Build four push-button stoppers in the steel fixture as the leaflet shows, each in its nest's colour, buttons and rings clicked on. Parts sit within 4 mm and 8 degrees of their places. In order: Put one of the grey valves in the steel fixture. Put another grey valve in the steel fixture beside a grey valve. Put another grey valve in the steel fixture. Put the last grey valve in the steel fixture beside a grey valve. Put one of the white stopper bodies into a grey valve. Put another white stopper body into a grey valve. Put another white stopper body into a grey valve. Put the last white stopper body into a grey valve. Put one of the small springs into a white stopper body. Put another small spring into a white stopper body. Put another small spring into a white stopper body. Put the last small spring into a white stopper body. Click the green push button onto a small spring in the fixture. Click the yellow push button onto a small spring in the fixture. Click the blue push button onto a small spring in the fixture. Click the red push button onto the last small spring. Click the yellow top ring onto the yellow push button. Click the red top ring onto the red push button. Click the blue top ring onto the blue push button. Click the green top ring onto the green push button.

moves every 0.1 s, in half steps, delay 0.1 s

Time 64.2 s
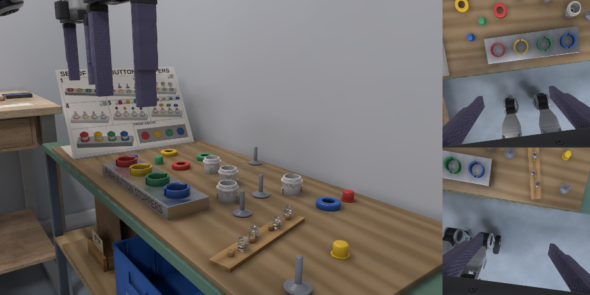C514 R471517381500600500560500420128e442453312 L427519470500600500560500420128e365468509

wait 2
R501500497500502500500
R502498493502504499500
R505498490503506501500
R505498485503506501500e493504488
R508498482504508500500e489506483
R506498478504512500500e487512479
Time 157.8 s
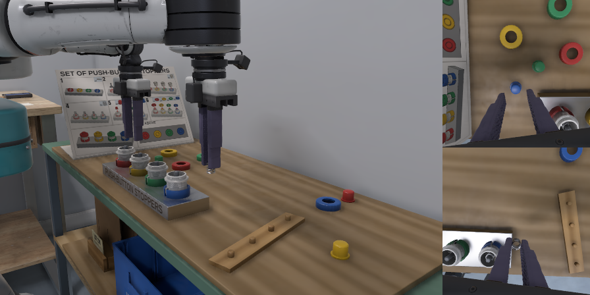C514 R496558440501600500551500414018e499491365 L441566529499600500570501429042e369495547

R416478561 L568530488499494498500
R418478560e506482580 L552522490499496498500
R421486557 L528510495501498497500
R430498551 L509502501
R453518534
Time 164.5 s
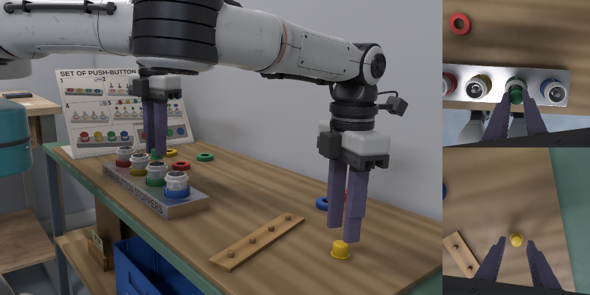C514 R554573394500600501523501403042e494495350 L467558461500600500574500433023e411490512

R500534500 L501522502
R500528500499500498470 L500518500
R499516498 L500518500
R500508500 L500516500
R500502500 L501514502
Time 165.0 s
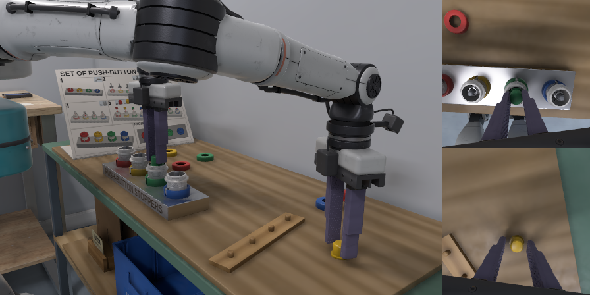C514 R553581394500600500523500403042e494497350 L467563461500600500574500433023e411493512

L501516502
L501518502
L501516502
L501510502
L501502502
hold
L501502502
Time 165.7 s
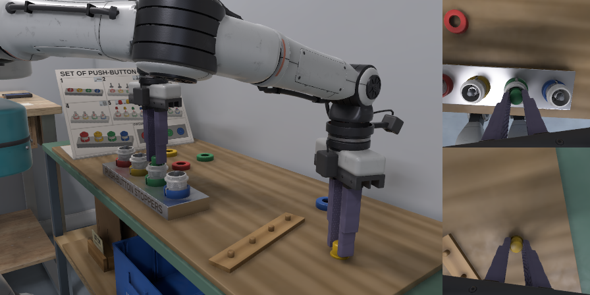C514 R553581394500600500523500403023e494497350 L467563461500600500574500433023e411493512

hold
hold
R498478501 L501502502500500500519
R493456505
R473448524
R452450542 L499498503
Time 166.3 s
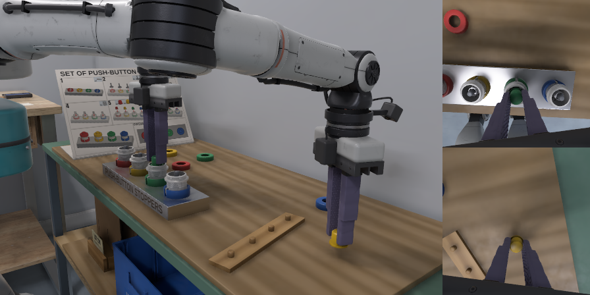C514 R552574395501600500523500403023e493496349 L467563462500600500574500433034e411493512

R436462555499500503500 L497476503
R426476564 L492454507
R423482567 L473452530
R423484567 L450460554
R421482568 L435476571
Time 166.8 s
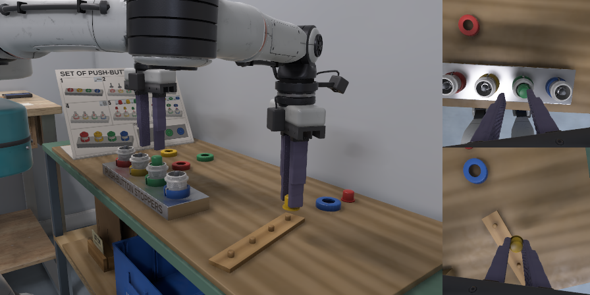C514 R533566411500600500523500403023e493494348 L463554467500600500574500433042e409489516

R421482568e513490523 L428488578500500500500
R422482565e516490530 L426494581
R423482567e515494537 L426496581
R423484567e517496543 L426496581
R423482567e517490549 L425496581
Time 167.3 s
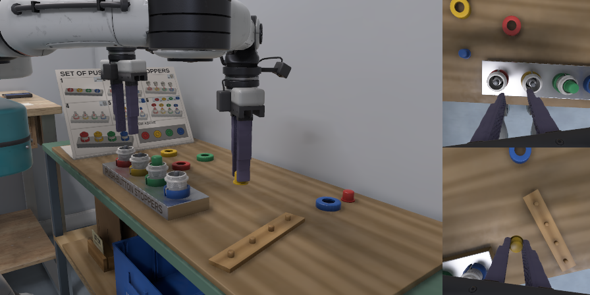C514 R512561430500600500523500403023e496492355 L443551488501600500574499433042e389487537

R422482565 L425496581
R422482565 L426496581
R423482567 L428496580
R423482567 L426494581
R425482566 L426494579
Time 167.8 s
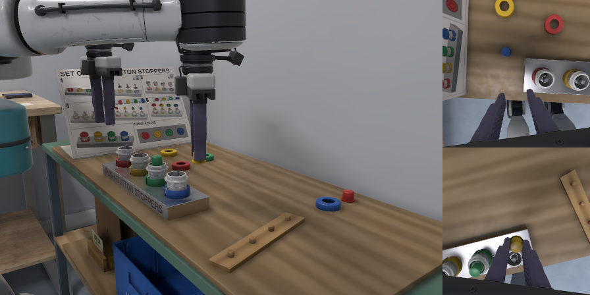C514 R490556449500600500523500403023e501490372 L423550511501600500574499433042e361488549

R425482566e502484581 L426496579
R422482565 L428496578
R423482567 L431496577
R423484567 L443496563
R424488564 L458496547
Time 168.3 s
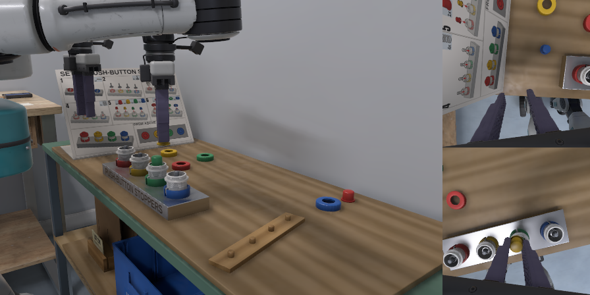C514 R466550469500600499523499403023e499486402 L402548534501600500574499433042e328490550

R433508559 L478498526
R444528548 L493500509
R466540528
R485540512
R497526503
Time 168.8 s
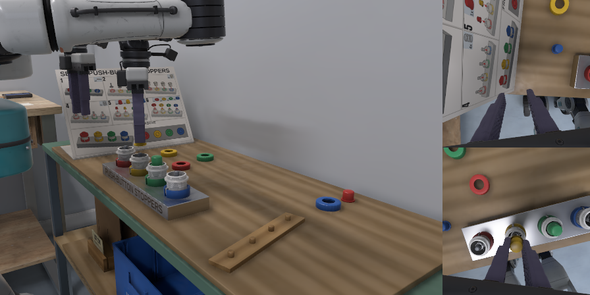C514 R454556480500600499523499403023e495488416 L399548537500600500574500433042e325490549

hold
hold
hold
R500508500
R502518499
R502522499
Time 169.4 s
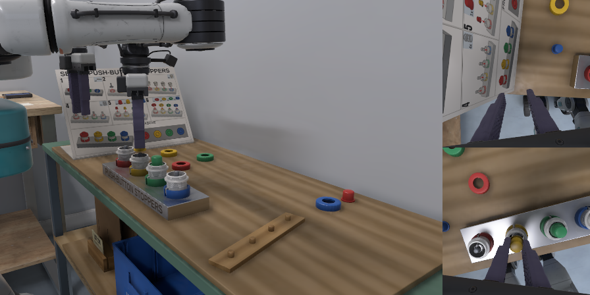C514 R454560480500600500523500403023e495491417 L399548537500600500574500433042e325490549

R500520500e500500500
R500516500 Le497490499
R500510500
R502514499
R502516499
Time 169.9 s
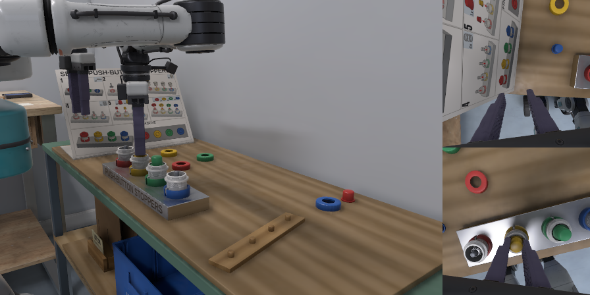C514 R454563480500600500523500403023e495491417 L399548537500600500574500433042e325489549

hold
hold
R502508499
R502502499
R502500499
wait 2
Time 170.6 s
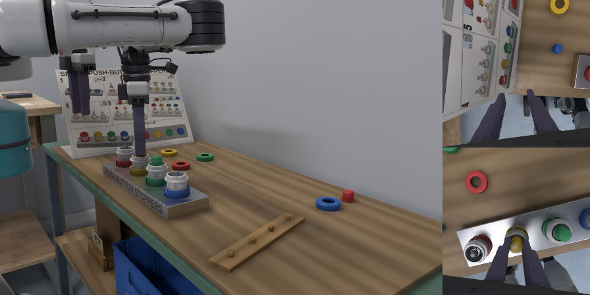C514 R454563480500600500523500403023e495491417 L399548537500600500574500433042e325489549

hold
hold
R501502497
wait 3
R499502498500500500519 L520512496503504497500
L542526492508508493500
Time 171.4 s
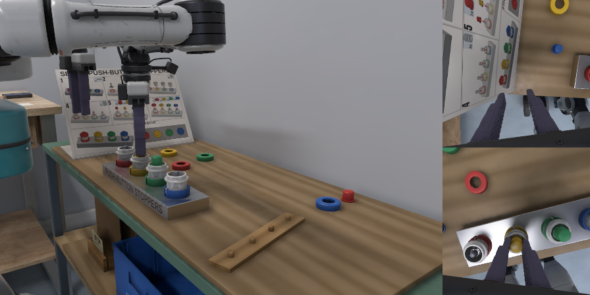C514 R454563480500600500523500403023e495491416 L399548537501600500574500433042e326489550

L561540487511514489500
R500498500 L576548485514518486500
R502478499 L586552483513520484500
R508452499 L590554482512520482500
R534444493501498497500 L588554483514520482500
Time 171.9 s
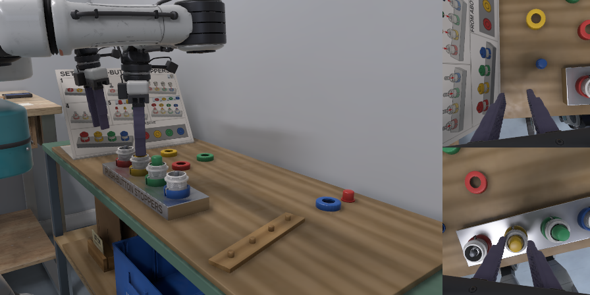C514 R455560479500600500523500403042e495488415 L419561533513599510562500422042e341495552

R566454487500496494500 L583550482512518482500
R588480483502496493500 L571542485509514486500
R601508479502496493500 L554532490506510489500
R605520478501494491500 L530516495
R606520480503494490500 L508506499501502497500
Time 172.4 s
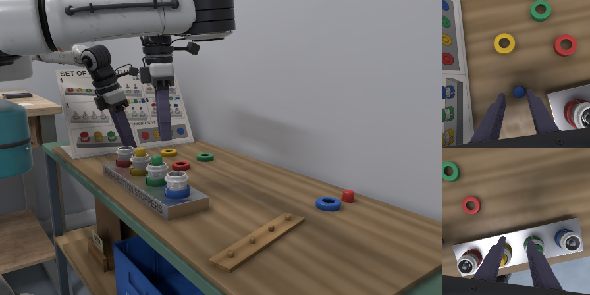C514 R476554475505600502527500404042e500487402 L438572529526595516552500414042e353500551

R606520480503496490500
R605522478501496491500
R605520478502494493500
R605520478503494492500 L500500500
R605520478503496490500e503506469
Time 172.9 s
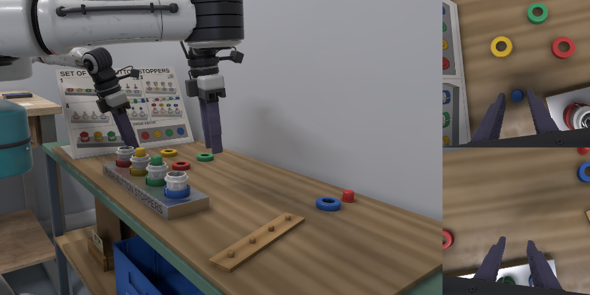C514 R503559469512599504532500405042e501490392 L438572529527595516551500414042e352501551

R605520478503496490500e502504478
R606520480503496490500e501508480
R606520480503496492500e500512485
R606520480505496491500e500510489
R606518480505494490500
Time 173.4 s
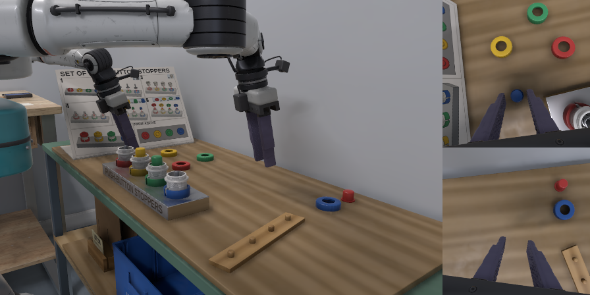C514 R532565463518598507536500407042e502492386 L438573529527595516551500414042e353500551

R605518478503494490500
R604520480503496492500
R603520483505496491500
R599518483503496490500
R582514485503496492500
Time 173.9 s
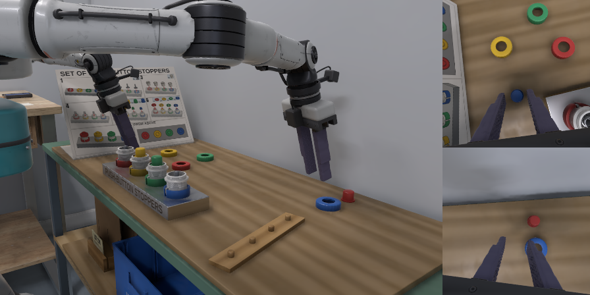C514 R562570457525596511540500408042e502496389 L438572529527595516551500414042e353500551

R561512491502498495500
R533506498
R510500503501500497500
hold
hold
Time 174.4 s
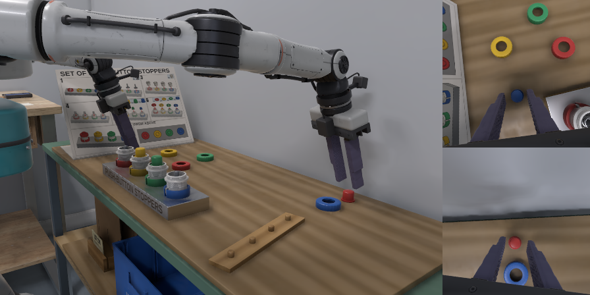C514 R576573454528595513542500409042e501499396 L438572529527595516551500414042e353500551

hold
hold
hold
R499500503
hold
hold
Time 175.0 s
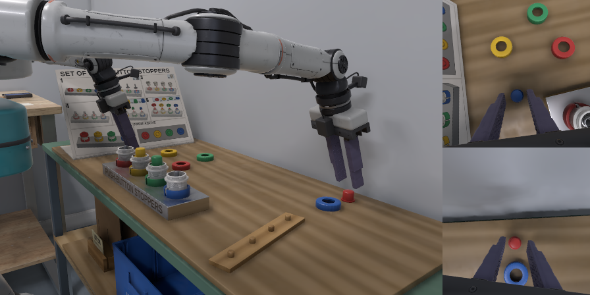C514 R576573454528595513542500409042e501499396 L438572529527595516551500414042e353500551

hold
L500516500
L500532500
L500534500
L501528502500500500470
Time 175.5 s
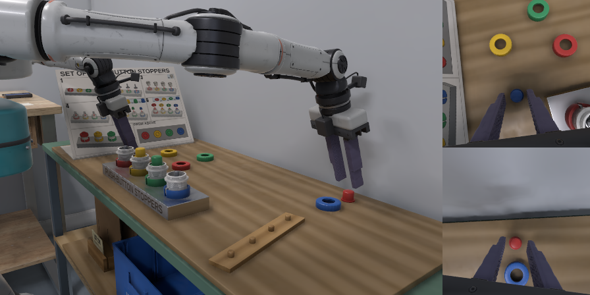C514 R576573454528595513542500409042e501499396 L438576529527595516551500414042e353502551

L500518500
L500508500
hold
hold
hold
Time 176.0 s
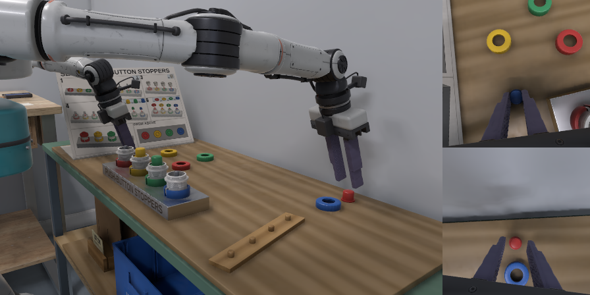C514 R576573454528595513542500409042e501499396 L438580529527595516551500414023e353504550

hold
L500476500
L501450497500502500500
R500498500 L505426491500510500500
L511414479500518500500
L522416457500524500500
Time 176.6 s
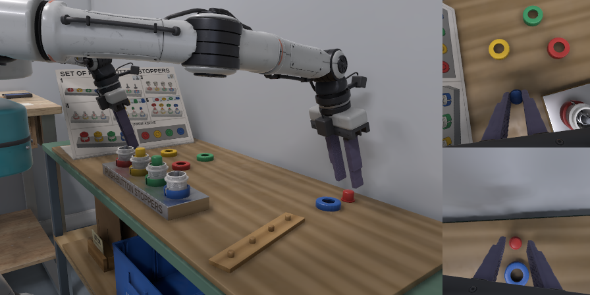C514 R576572454528595513542500409042e501499396 L439568528528595515546500411023e352500551

L533432436500526500500
L543456419500526500500
L548476408500526500500
L549488406500524500500
L550492403500524500500
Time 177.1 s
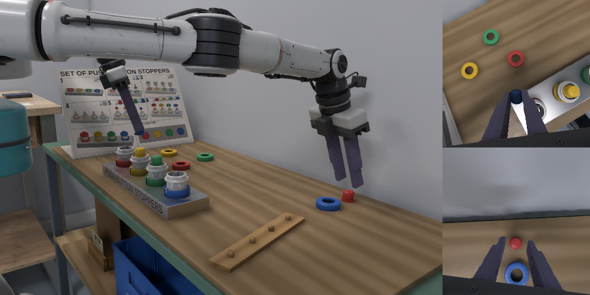C514 R576572454528595513542500409042e501499396 L449554507531595508523501403023e367493548

L550494403499526498500
L548494404497526499500
L548494404497526499500
L550494403499526498500
L548494404499526498500
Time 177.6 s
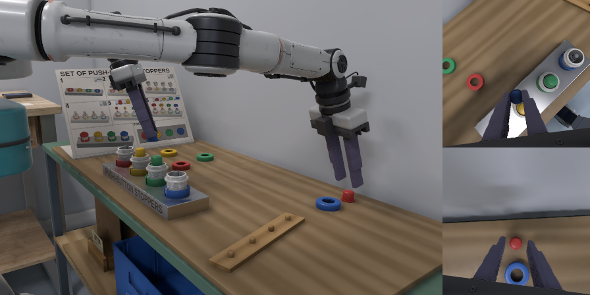C514 R576572455528595513542500409042e501499396 L463552480531595500499500400023e389492537

L548494404500526500500
L548494404500526500500
L547494406499524498500
L545502411499524496500
L540514422499522498500
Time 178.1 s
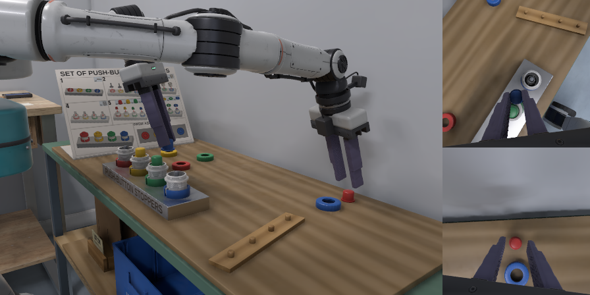C514 R576572454528595513542500409042e501499396 L476551453530595492475500403023e407491518

L526530451499516498500
L511538479499508498500
L502526495499504498500
hold
hold
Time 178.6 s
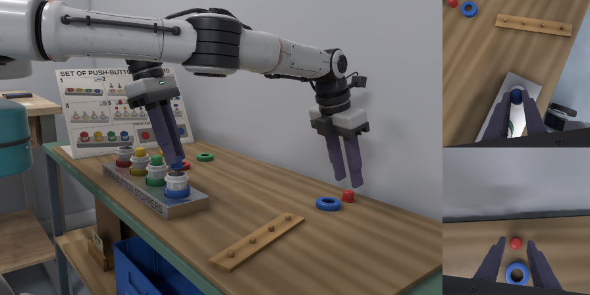C514 R576572455528595513542500409042e501499396 L481558443530595489464500407023e413494509

hold
R500516500 L500510500
R500532500 L500518500
R501536502 L500522500
R500528500500500500470 L500520500
R500518500 L501516502
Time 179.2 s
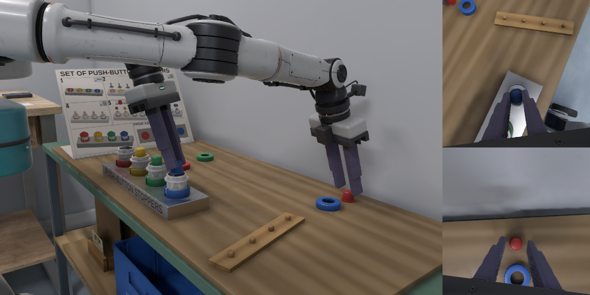C514 R576578454528595513542500409042e500502397 L481561443530595489464500407023e413496509

L500512500
L498514501
L500516500
hold
hold
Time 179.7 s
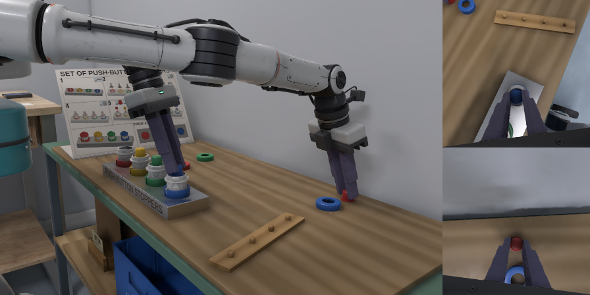C514 R575580455528595513542500409023e500503398 L481562443530595489464500407023e413497509

L498510501
L498502501
L500500500
hold
hold
hold
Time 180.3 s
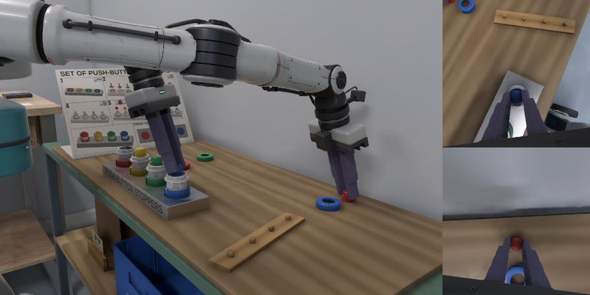C514 R576580454528595513542500409023e500503398 L481562443530595489464500407023e413497509

hold
R500502500
hold
hold
L500500500500500500519
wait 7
R497490499 L499488503
